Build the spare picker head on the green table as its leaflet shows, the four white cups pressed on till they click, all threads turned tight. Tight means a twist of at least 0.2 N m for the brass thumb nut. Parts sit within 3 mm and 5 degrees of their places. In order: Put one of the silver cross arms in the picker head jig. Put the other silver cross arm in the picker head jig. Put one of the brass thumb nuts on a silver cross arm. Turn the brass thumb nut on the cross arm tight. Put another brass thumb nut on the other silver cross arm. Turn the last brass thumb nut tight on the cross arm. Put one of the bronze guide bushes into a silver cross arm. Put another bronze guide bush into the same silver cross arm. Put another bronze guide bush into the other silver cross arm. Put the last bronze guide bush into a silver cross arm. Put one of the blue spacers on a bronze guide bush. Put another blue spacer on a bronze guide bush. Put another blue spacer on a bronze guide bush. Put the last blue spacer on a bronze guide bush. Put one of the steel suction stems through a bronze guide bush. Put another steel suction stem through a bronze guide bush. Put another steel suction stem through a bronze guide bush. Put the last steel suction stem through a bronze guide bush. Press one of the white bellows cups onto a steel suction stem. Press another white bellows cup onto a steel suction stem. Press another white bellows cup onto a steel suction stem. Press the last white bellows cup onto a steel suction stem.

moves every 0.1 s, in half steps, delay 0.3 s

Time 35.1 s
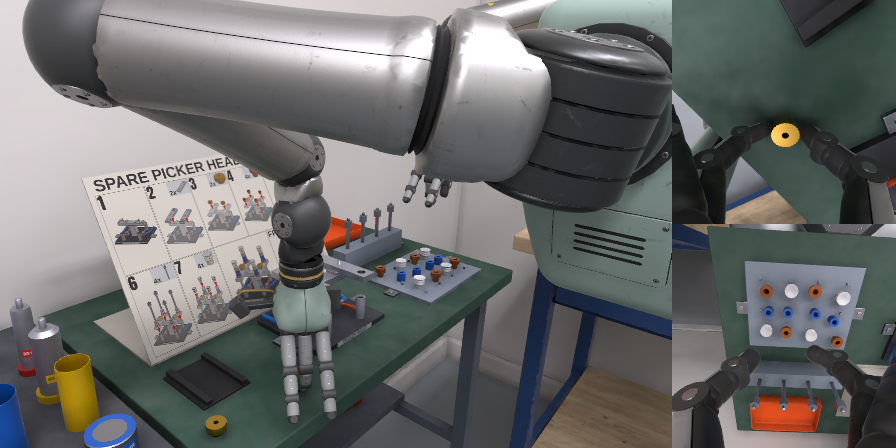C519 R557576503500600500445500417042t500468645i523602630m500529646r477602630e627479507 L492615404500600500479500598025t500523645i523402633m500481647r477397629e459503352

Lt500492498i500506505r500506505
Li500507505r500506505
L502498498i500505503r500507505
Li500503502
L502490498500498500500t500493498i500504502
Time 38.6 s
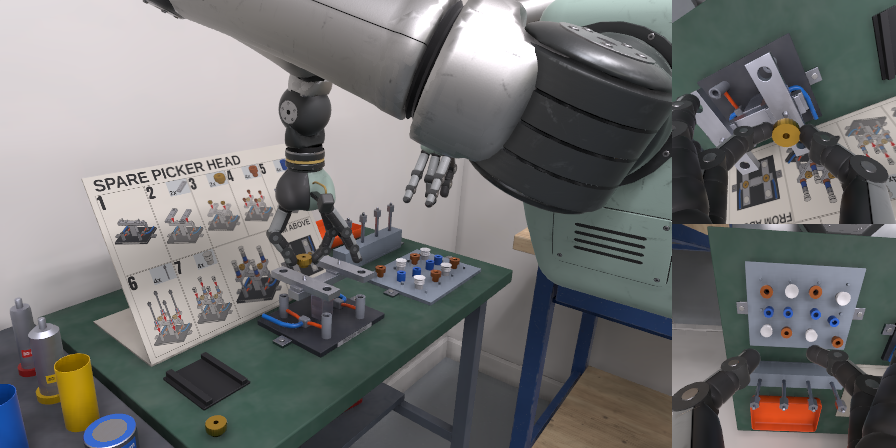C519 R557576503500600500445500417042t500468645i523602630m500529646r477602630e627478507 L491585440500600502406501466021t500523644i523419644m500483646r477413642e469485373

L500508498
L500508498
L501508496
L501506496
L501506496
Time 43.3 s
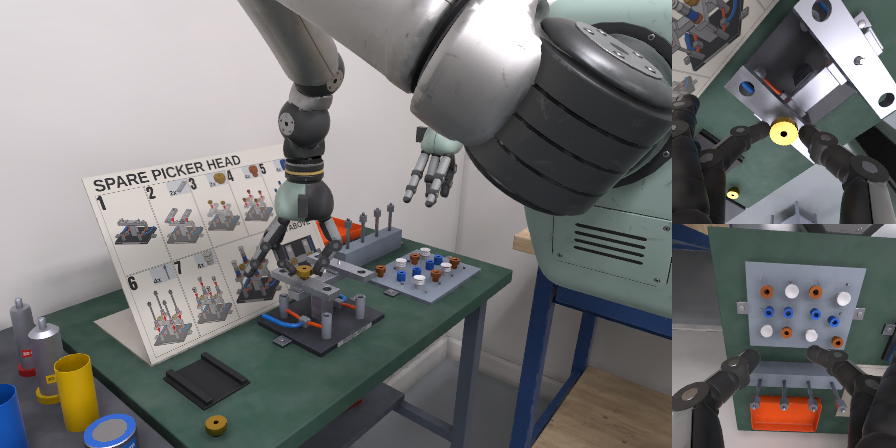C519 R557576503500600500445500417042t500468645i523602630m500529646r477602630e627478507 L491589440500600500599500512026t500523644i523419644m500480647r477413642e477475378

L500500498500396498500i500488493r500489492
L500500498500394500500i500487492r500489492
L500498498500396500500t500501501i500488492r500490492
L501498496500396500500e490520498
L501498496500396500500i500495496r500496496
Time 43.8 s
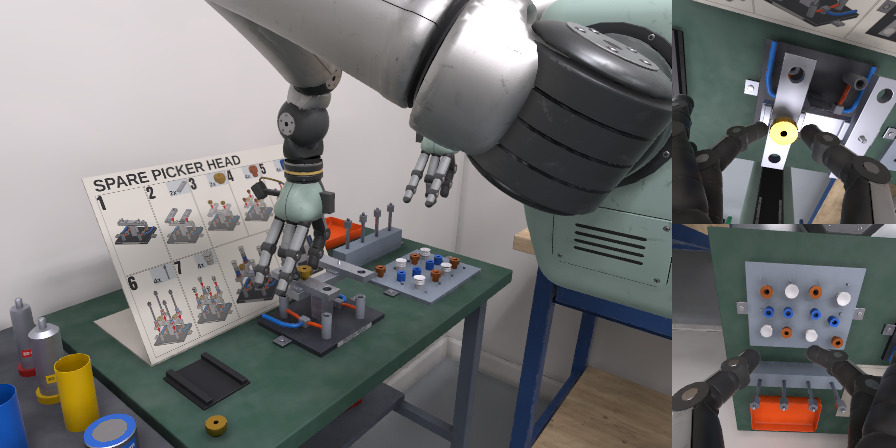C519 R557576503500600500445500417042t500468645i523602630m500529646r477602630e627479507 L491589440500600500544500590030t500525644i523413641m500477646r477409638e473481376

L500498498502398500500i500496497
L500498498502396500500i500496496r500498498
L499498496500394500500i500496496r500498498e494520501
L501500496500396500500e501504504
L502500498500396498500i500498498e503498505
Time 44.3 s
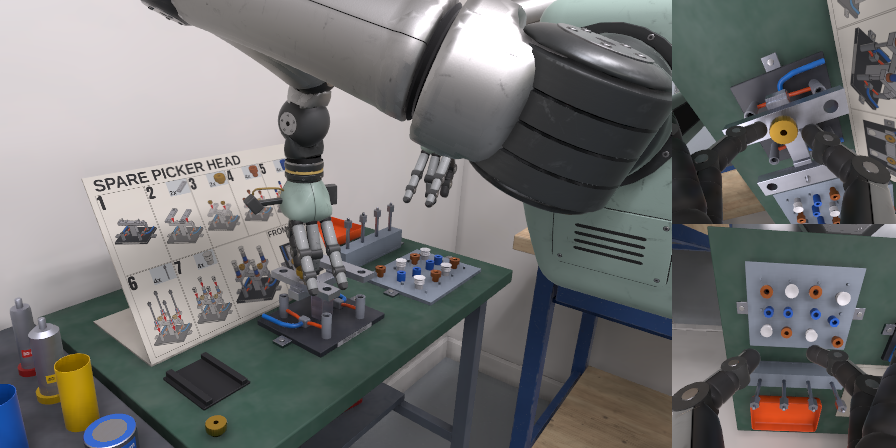C519 R557576503500600500445500417042t500468645i523602630m500529646r477602630e627478507 L491589440500600500458500591031t500526645i523402633m500477646r477400631e469488375

L502498498500396498500
L501498496500396500500r500497498e500504502
L499498496500402500500i500495495e504494503
L501498496500438500500r500496496
Lr500497497
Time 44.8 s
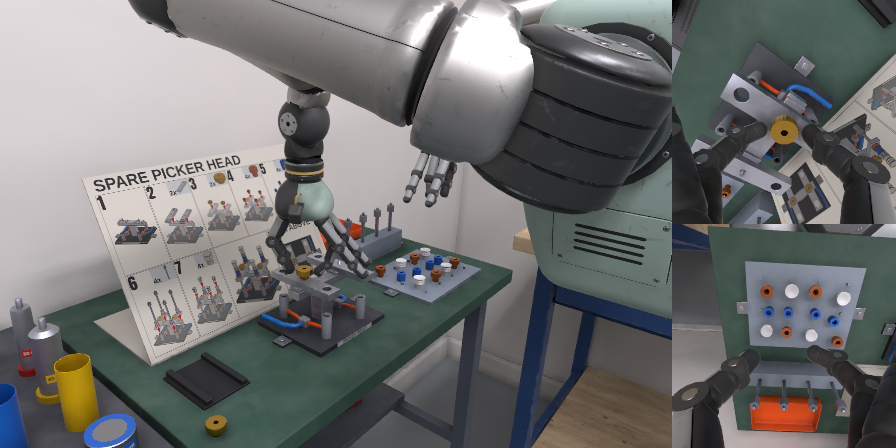C519 R557576503500600500445500417042t500468645i523602630m500529646r477602630e627478507 L491589440500600500401500515031t500526645i523402633m500477646r477402633e468490375

hold
hold
L498500498502504500500t500496500m500502501
L500500498502506500500t500494500m500504501
L501500496
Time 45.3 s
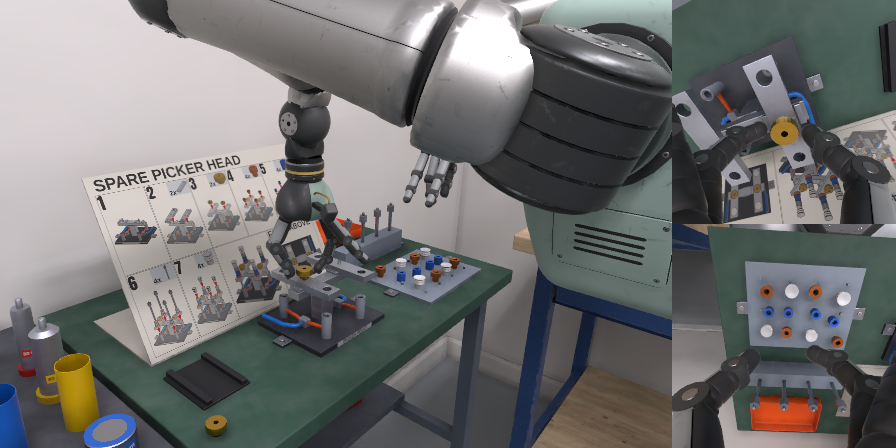C519 R557576503500600500445500417042t500468645i523602630m500529646r477602630e627479507 L491589439500600500409500459031t500526645i523402633m500477646r477398629e469490375

L501500496500510500500t500497499m500503499
L500500498500544500500t500495498i500497497m500507497r500503502
L500498498500582500500t500492497i500501500m500512495r500506505e511482508
L500498498500600500500t500491497i500503503m500513496r500506505
L501498496500604502500i500504503r500506505
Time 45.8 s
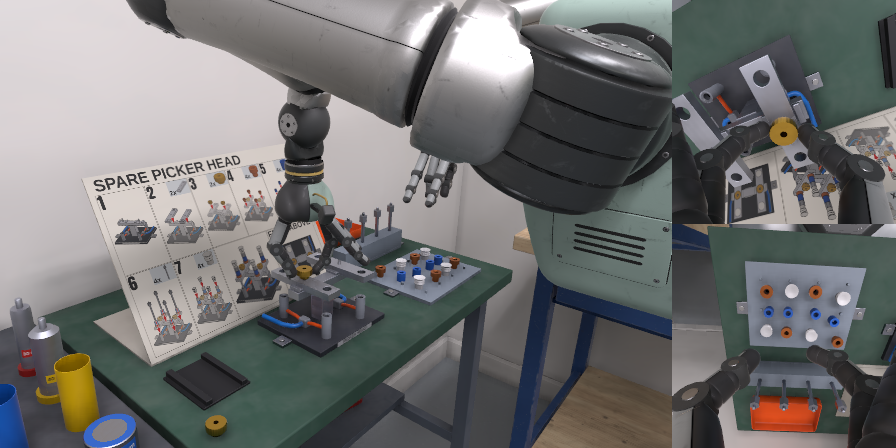C519 R557576503500600500445500417042t500468645i523602630m500529646r477602630e627479507 L491590439500600500407500464025t500522645i523402633m500479647r477398629e469490375

L501498496500604502500i500504502r500506505
L501498496500604500500i500504502r500507505e515476507
L500498498500604500500i500506504r500507504
L500498498500604500500i500507504r500507504
L501500496500604500500i500507504r500507504
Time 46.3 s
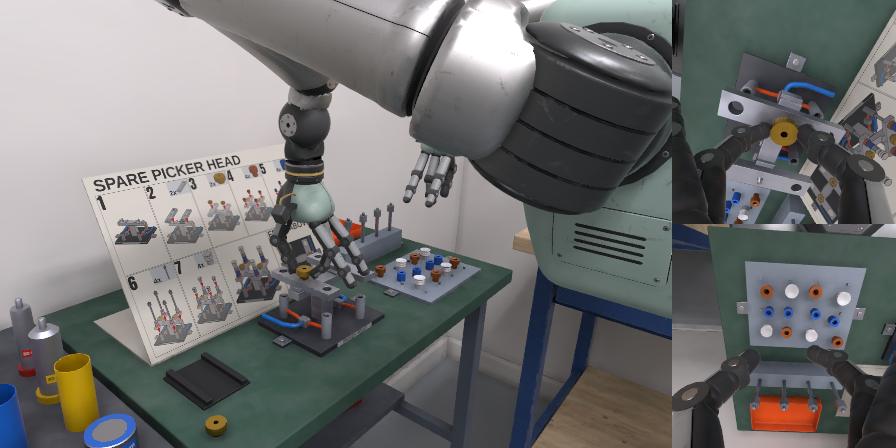C519 R557576503500600500445500417042t500468645i523602630m500529646r477602630e627478507 L491590440500600500413500550021t500521645i523408638m500481646r477406636e471485376

L501500496500604502500r500507504e516476510
L500498498500602502500i500504502r500507504
L500498498500602500500
L500500498500602500500i500503501r500504502e505494503
L500498498500604500500
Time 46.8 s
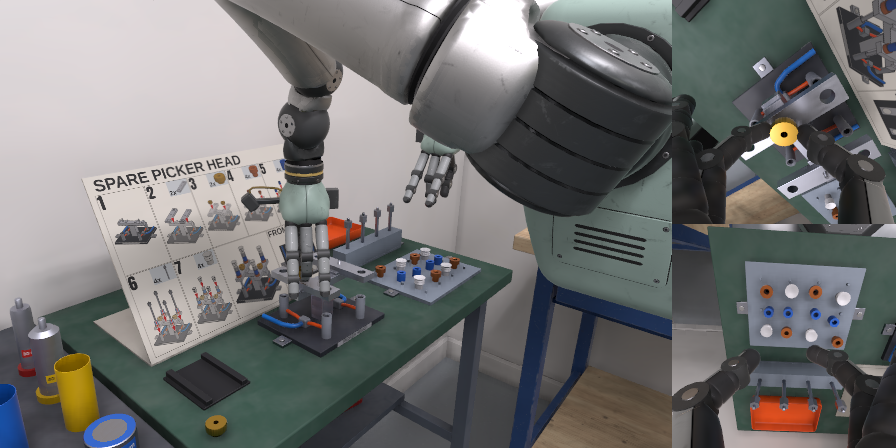C519 R557576503500600500445500417042t500468645i523602630m500529646r477602630e627479507 L491590440500600500494500600021t500520645i523417643m500481646r477416642e475478377

L501498496500604500500i500503501e496506499
L501500496500606500500
L498500498500604500500e500504502
L500498498500602500500e500502502
L500500498500604500500
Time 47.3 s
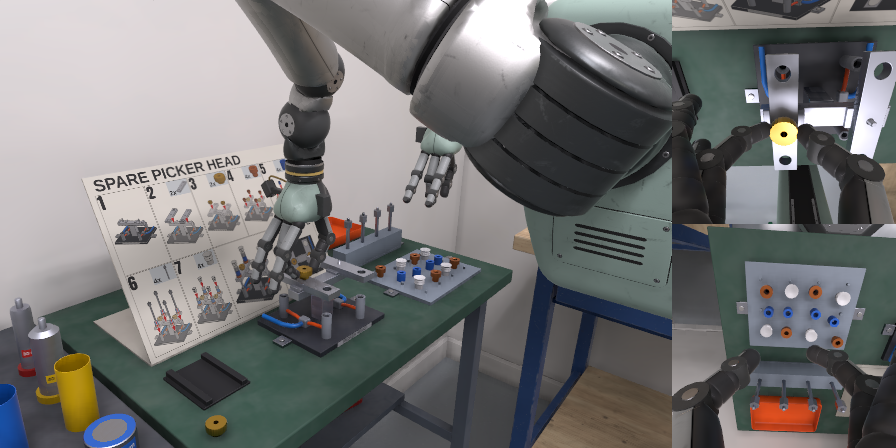C519 R557576503500600500445500417042t500468645i523602630m500529646r477602630e627479507 L491590440500600500579500562021t500520645i523421645m500481646r477422645e477475378

L500500498500598500500
L500498498500562500500
hold
hold
hold
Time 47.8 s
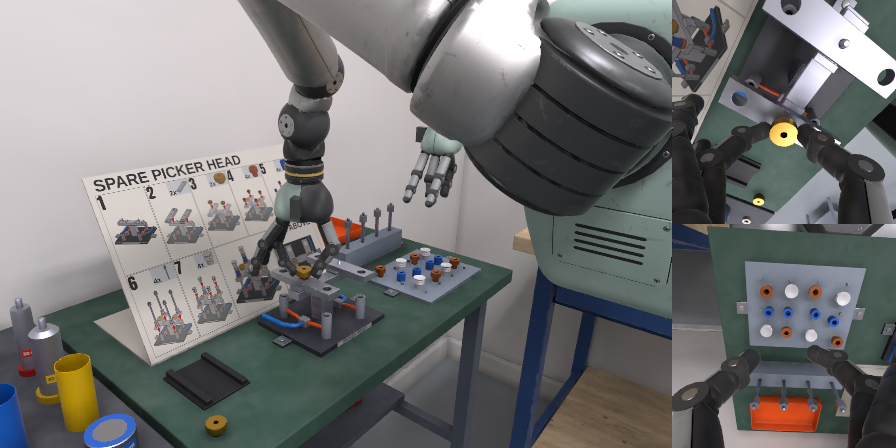C519 R557576503500600500445500417042t500468645i523602630m500529646r477602630e627478507 L491590440500600500596500471021t500520645i523422645m500481646r477422645e478473379

Lt500496499m500506498
L498498498502490500500t500499500m500501500
L499498496502452500500t500501500m500499500
L501498496500416500500
L500498498500400498500t500501500m500499500
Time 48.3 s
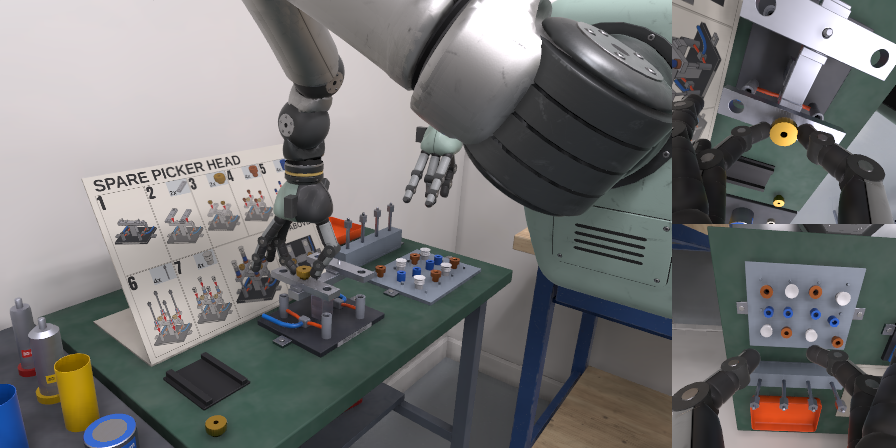C519 R557576503500600500445500417042t500468645i523602630m500529646r477602630e627479507 L491590440500600500593500463022t500521645i523422645m500481646r477422645e479473379

L500498498500396498500m500499500
L501498496500398500500t500503500m500497500
L501498496500396500500e490520500
L501500496500394500500i500498499r500498499
L500500498500398500500i500488494r500487493
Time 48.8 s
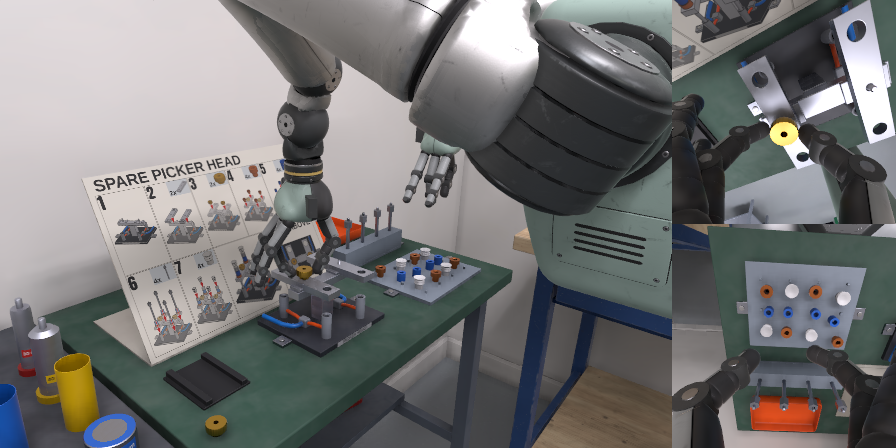C519 R557576503500600500445500417042t500468645i523602630m500529646r477602630e627478507 L491590440500600500591500542026t500523645i523422645m500479647r477422645e475478377

L500498498500396500500i500486492r500483490
L501498496500398500500i500486492r500483489
L501500496502398500500i500487491r500488491e492518498
L500498498502394500500i500490492r500492493
L500498498500396498500i500492494r500495496
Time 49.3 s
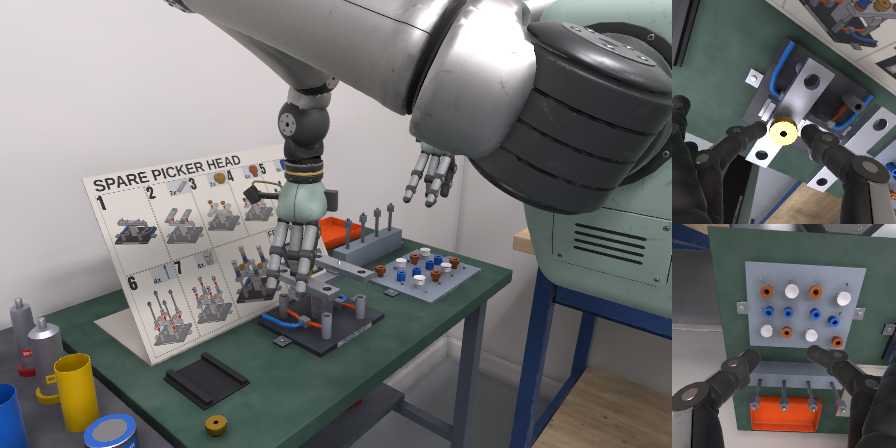C519 R557576503500600500445500417042t500468645i523602630m500529646r477602630e627478507 L491589440500600500515500599031t500525645i523411639m500476647r477409638e471484376

L501500496500396498500r500497497
L501500496500398500500e496516501
L501498496500396500500e503496505
L500498498500396500500r500496497
L502498498500396500500r500496496e502498502
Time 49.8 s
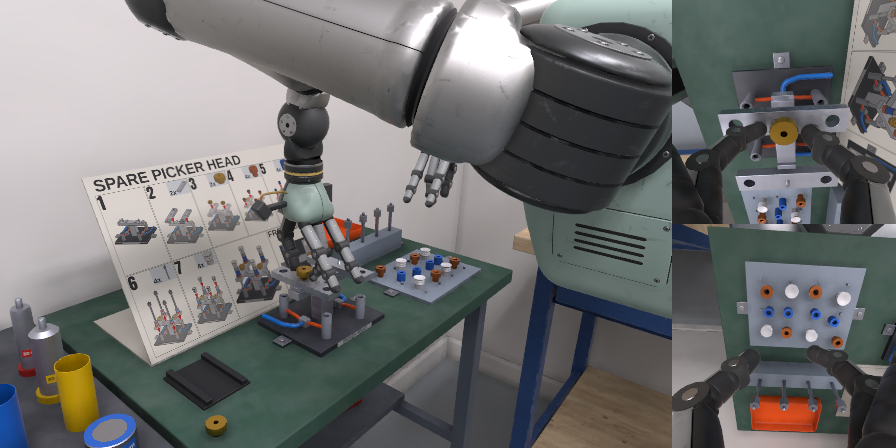C519 R557576503500600500445500417042t500468645i523602630m500529646r477602630e627479507 L491590439500600500426500567031t500525645i523398629m500476647r477398630e468490375

L501500496500394498500e504496503
L501498496500402500500r500496497
L500498498502440500500
Lr500497497
L501498496500498500500
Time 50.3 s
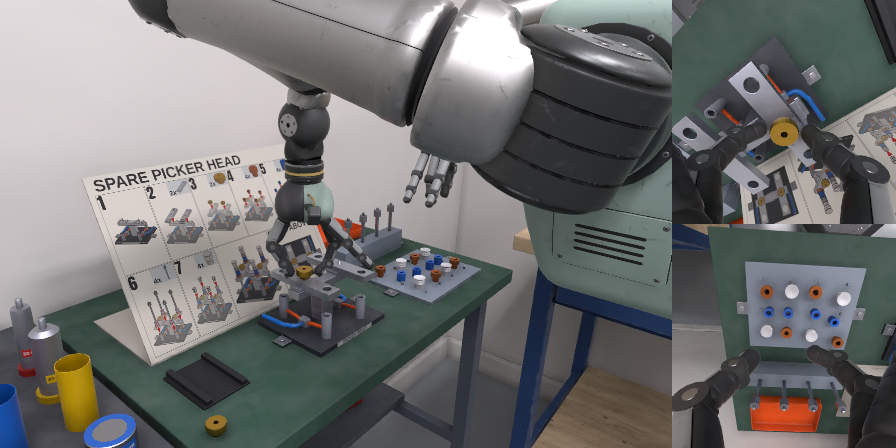C519 R557576503500600500445500417042t500468645i523602630m500529646r477602630e627479507 L491590439500600500401500484031t500525645i523398629m500476647r477401632e469490375

L501498496
Lt500498500m500502500
L500500498500504500500t500495500m500505500
L500502498500506500500t500495500m500505500
Lt500498499m500503499r500500501
L501500496500510500500t500495498i500502502m500507497r500503503
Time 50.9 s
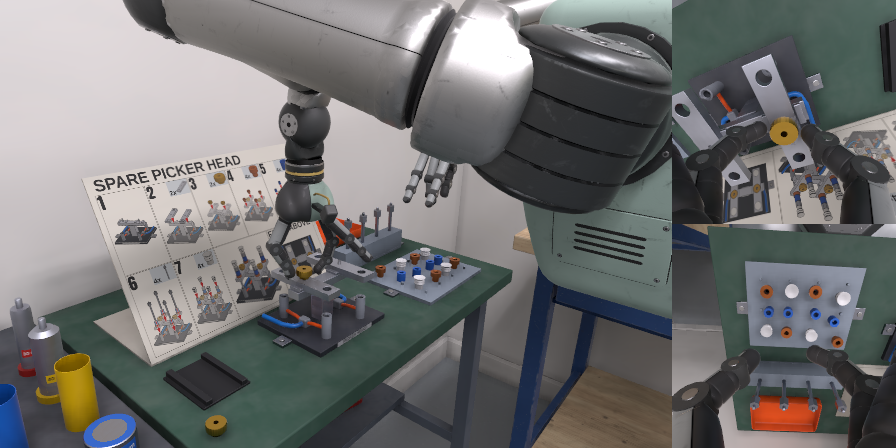C519 R557576503500600500445500417042t500468645i523602630m500529646r477602630e627479507 L491590439500600500409500459031t500525645i523398629m500477647r477397629e468491375

L501498496500544500500t500492497i500506505m500512496r500506505
L500498498500582500500i500506505m500512496r500508507e507482504
L500498498500600500500t500492498i500506505r500508506
L500498498500604500500i500506505r500506504
L500498498500602500500i500506505r500504503e511476504
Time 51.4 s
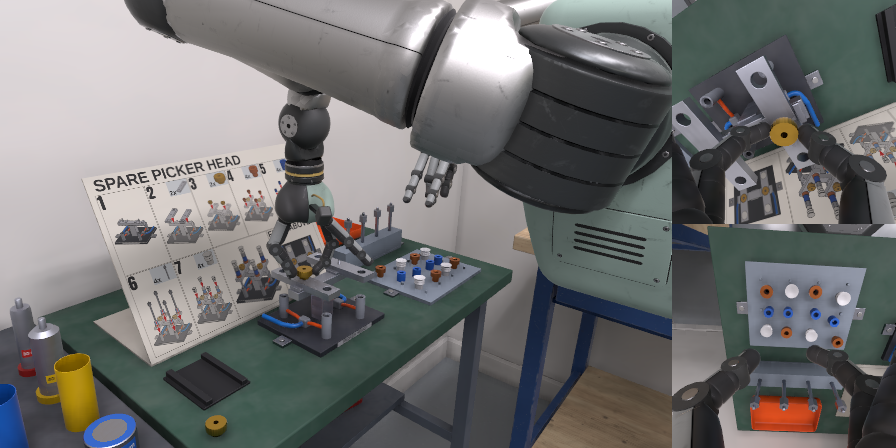C519 R557576503500600500445500417042t500468645i523602630m500529646r477602630e627479507 L491590440500600500405500468023t500521645i523398630m500481646r477398630e468490375

L500498498500602500500i500506504r500506504
L500498498500602502500
L501500496500606502500i500503502r500502501
L501500496500604500500i500505503r500501501e513478505
L501498496500604500500r500502501
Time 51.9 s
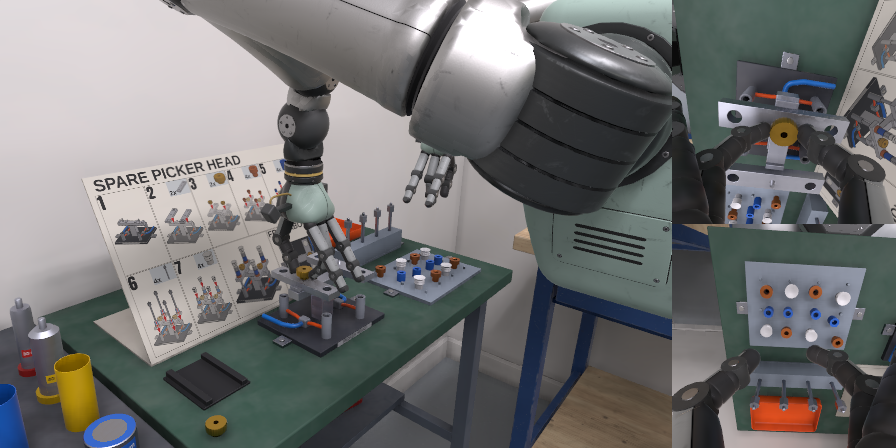C519 R557576503500600500445500417042t500468645i523602630m500529646r477602630e627479507 L491590440500600500418500557022t500521645i523408638m500481646r477409639e471484376

L501498496500602500500
L501500496500604500500i500502501r500500499e515478507
L501500496500604500500i500502501r500501500
L501500496500604500500i500502501r500503501e505496505
L501500496500602500500i500502501r500505503
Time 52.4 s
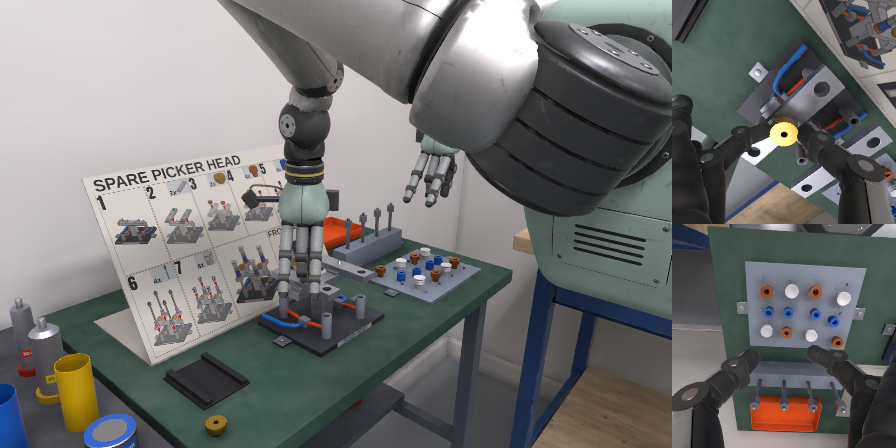C519 R557576503500600500445500417042t500468645i523602630m500529646r477602630e627479507 L491590440500600500502500600022t500521645i523415642m500481646r477414642e475478377

L500500498500602500500e498506502
L501498496500604500500i500502501r500504502
L501500496500602500500r500502500
L501500496500604500500
L501500496500596500500i500501500r500501500
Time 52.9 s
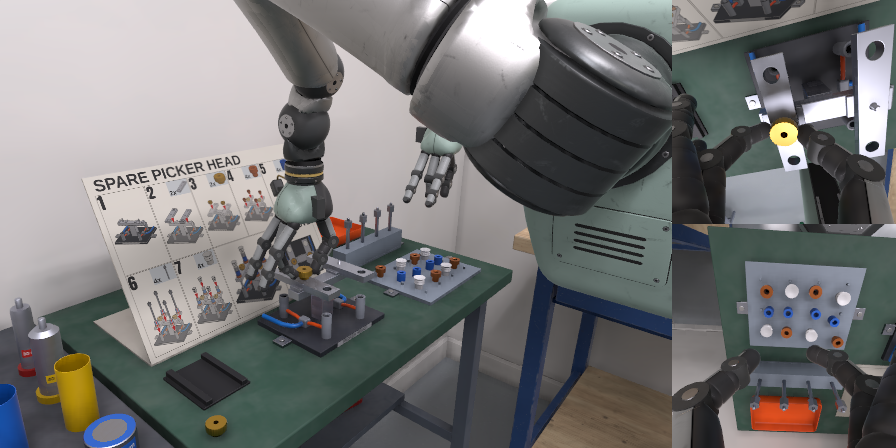C519 R557576503500600500445500417042t500468645i523602630m500529646r477602630e627479507 L491590440500600500590500544021t500520645i523417643m500481646r477419644e477475378

L501500496500560500500
L501498496500522500500i500501500
Li500503501m500512496
hold
Lt500495498i500501501m500509497
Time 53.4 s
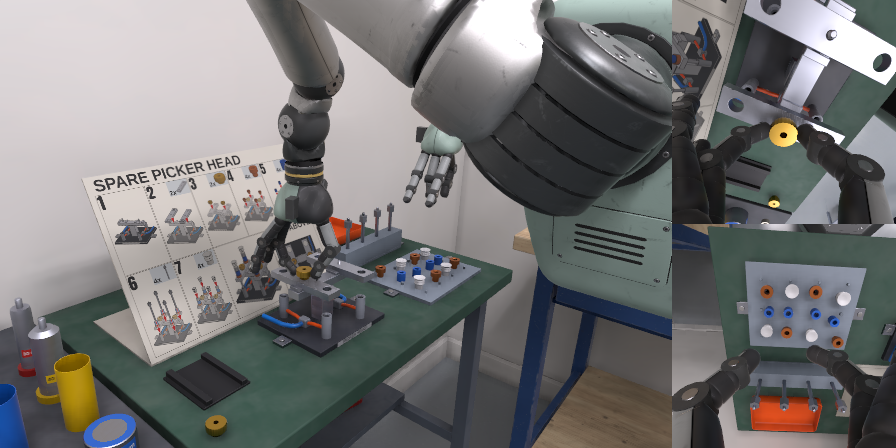C519 R557576503500600500445500417042t500468645i523602630m500529646r477602630e627479507 L491590440500600500593500463021t500520645i523419644m500481646r477422645e480471380

L500498498502498500500t500498499i500499500m500503499
L500496498502488500500t500501500i500498499m500499500
L500496498500454500500
L500496498500416500500t500501500
L500498498500400500500t500501500m500500499
L500498498500398500500t500503500m500498500
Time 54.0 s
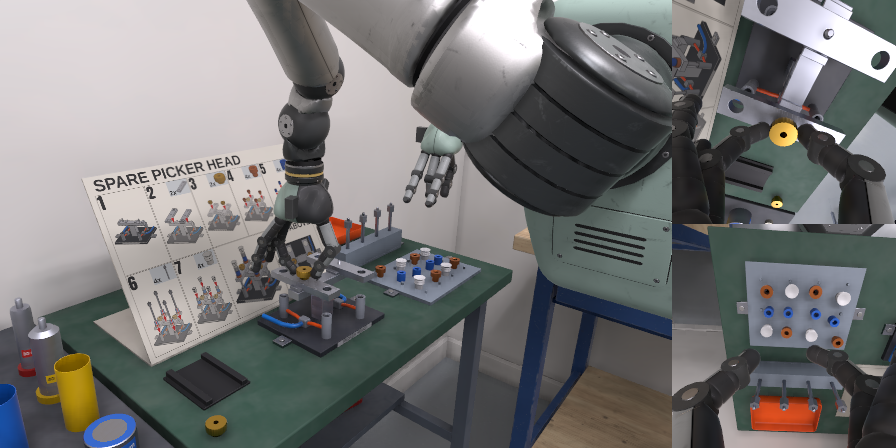C519 R557576503500600500445500417042t500468645i523602630m500529646r477602630e627479507 L491590440500600500594500465024t500521645i523421645m500480646r477422645e480471379

L500498498502396500500
L501498496502394500500e485522495
L501500496500394498500i500490495r500489494
L500498498500396498500t500501500i500484491r500483491
L501500496500398500500t500501500i500485491r500484490
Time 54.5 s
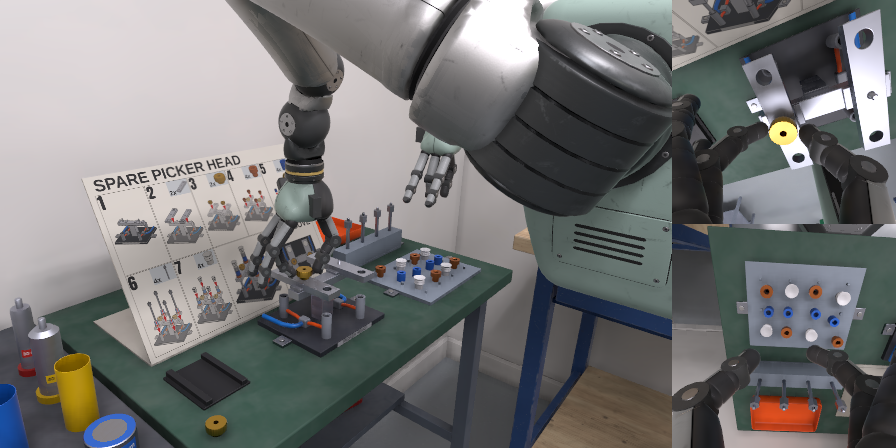C519 R557576503500600500445500417042t500468645i523602630m500529646r477602630e627479507 L491589440500600500591500542027t500523645i523420644m500478646r477422645e475478377

L499500496500396500500i500490493m500499500r500487491
L498498498500396500500i500495496r500491493e490520498
L500498498500396500500i500496496
L502498498502396500500i500496496r500497497
L501498496500396500500i500496496
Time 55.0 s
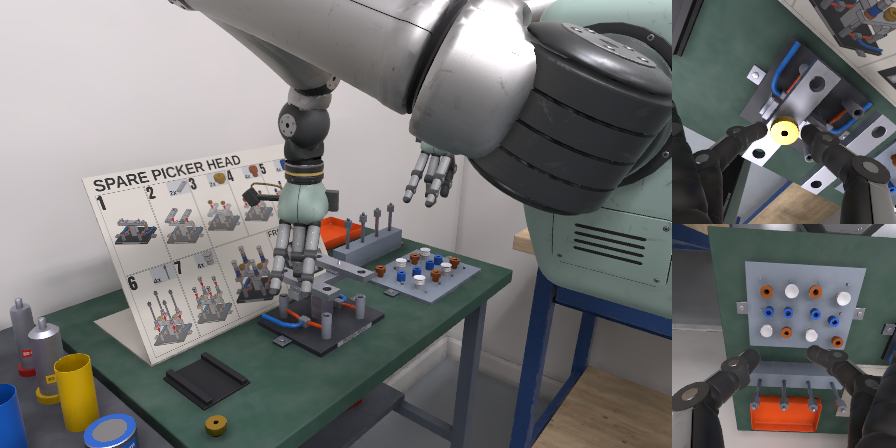C519 R557576503500600500445500417042t500468645i523602630m500529646r477602630e627479507 L491590439500600500515500599030t500525645i523404635m500477646r477406636e471484376

L499498496500396500500i500498498r500499499e494518501
L498500498500396500500e498510502
L502500498500396500500e502498502
L503498496500396498500i500494495r500497497
L501496496502398500500e498506500
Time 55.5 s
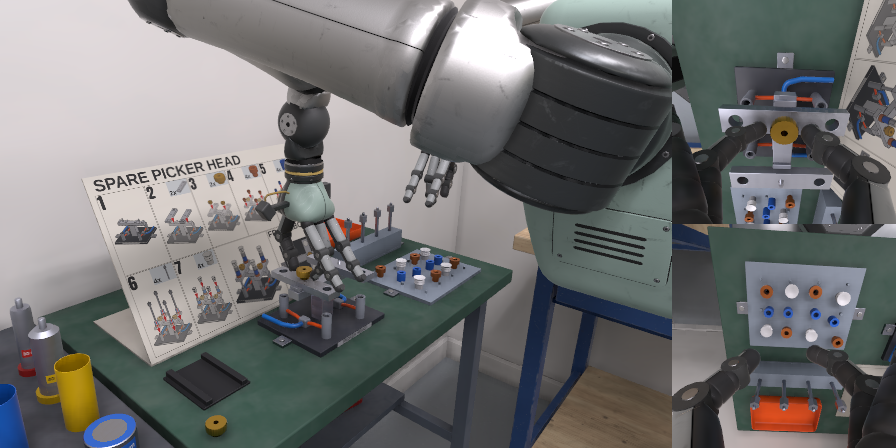C519 R557576503500600500445500417042t500468645i523602630m500529646r477602630e627478507 L491589439500600500420500559031t500525645i523402633m500476646r477400632e468490375

L499500496500404500500i500494494e504494503
L501500496500440500500i500497497r500497497
hold
Li500498498
L500498498
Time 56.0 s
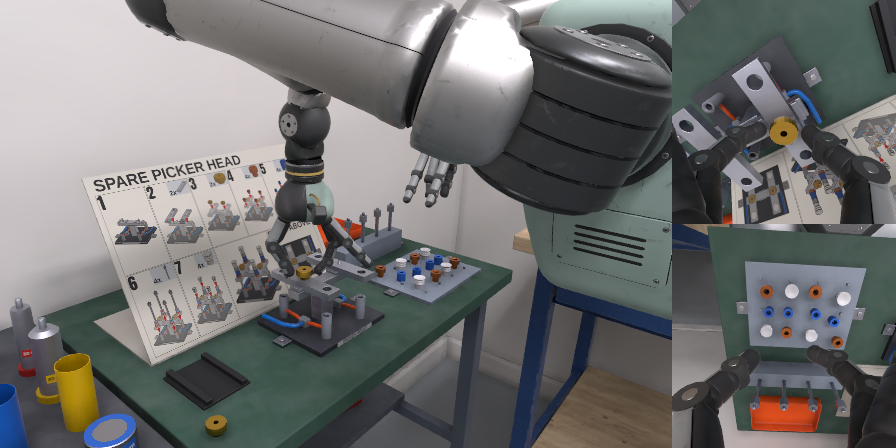C519 R557576503500600500445500417042t500468645i523602630m500529646r477602630e627479507 L491590439500600500403500476031t500525645i523399631m500476646r477400631e469490375

Lt500499500m500501500r500497498
L500500498500504498500t500495500m500504500
L500500498500506500500
L501500496500504500500t500495500m500504500
L501498496500510500500t500499500m500501500
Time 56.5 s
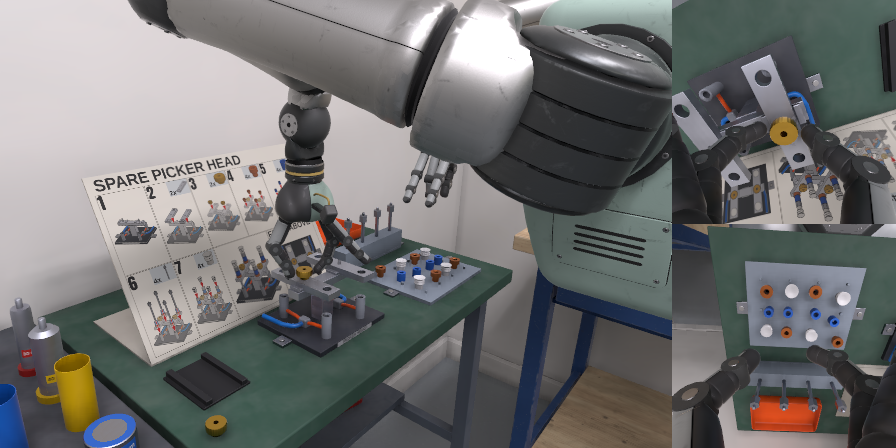C519 R557576503500600500445500417042t500468645i523602630m500529646r477602630e627479507 L491590439500600500408500460030t500525645i523400632m500477646r477399631e469490375

L501500496500544500500t500496498i500499499m500506498r500502502
L502500498500582500500t500493497i500502502m500511496r500506505e509480506
L500498498500600500500t500492497i500505504m500512496
L500498498500602500500t500492498i500506505r500506505
L502498498500602500500i500506505r500506505e513478507
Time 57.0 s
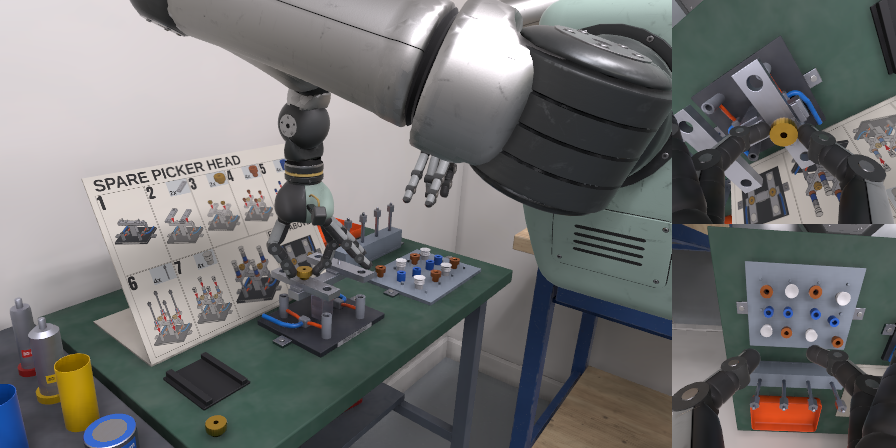C519 R557576503500600500445500417042t500468645i523602630m500529646r477602630e627479507 L491590439500600500403500476024t500522645i523401632m500480646r477398629e469489375

L500498498502604500500i500506504r500507505
L502498498502604500500r500507505
L502498498500604502500
L503500496500602502500r500505503e518476512
L503498496500606500500
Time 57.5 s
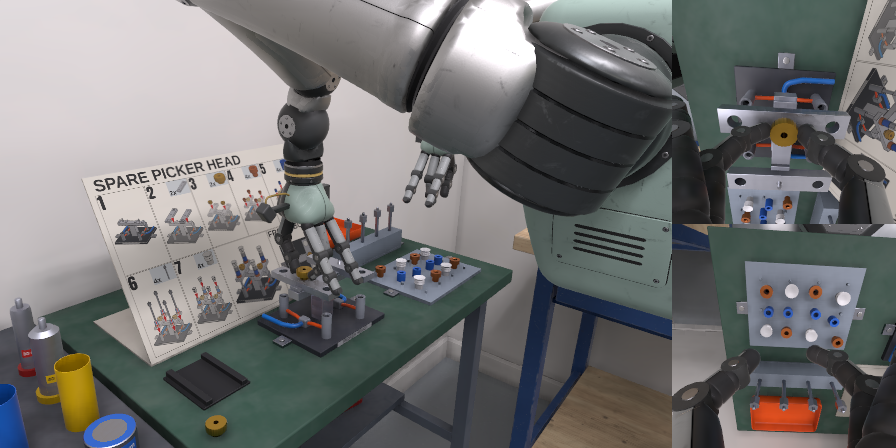C519 R557576503500600500445500417042t500468645i523602630m500529646r477602630e627479507 L491590439500600500424500565021t500521645i523409639m500481646r477407637e472483376

L503498496500604500500
L503500496500602500500r500503502
L501498496500604500500e505498505
L501498496500602500500
L501500496500604500500e499506504
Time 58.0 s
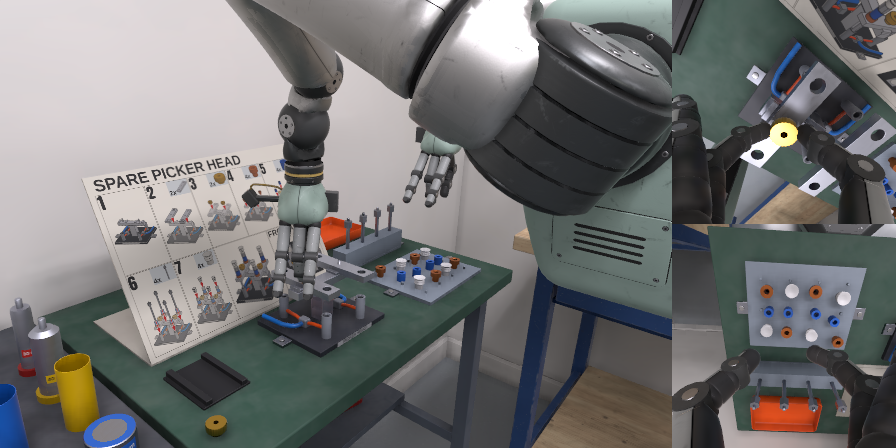C519 R557576503500600500445500417042t500468645i523602630m500529646r477602630e627479507 L491590440500600500523500597021t500521645i523415643m500481646r477414642e476476378

L503500496500604502500r500499499
L501500496500602500500e498506502
L501498496500604500500
L501500496500602500500r500502501
L501500496500596502500
